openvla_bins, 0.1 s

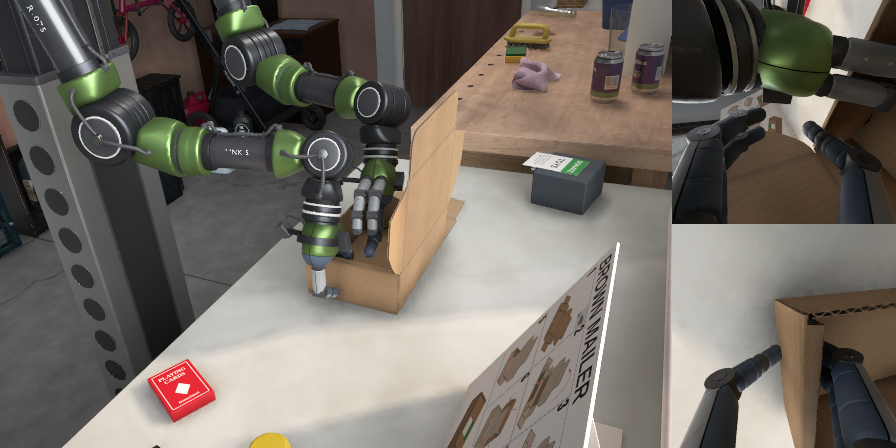R -1 108 996, 17 74 65, 40 -66 64, 3, tips 0 -9 143, 12 11 145, -12 11 144. L 49 20 916, -18 79 -58, 17 61 77, 40, tips 0 29 146, 12 -28 147, -12 -28 146. Base. Camera 607, -8 -87 -49

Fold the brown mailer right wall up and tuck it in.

128 128 128 128 128 128 0 128 128 128 128 128 128 128 128 128 125 136 122 135 133 129 81 128 128 128 128 128 128 128 128 128 128 128 128
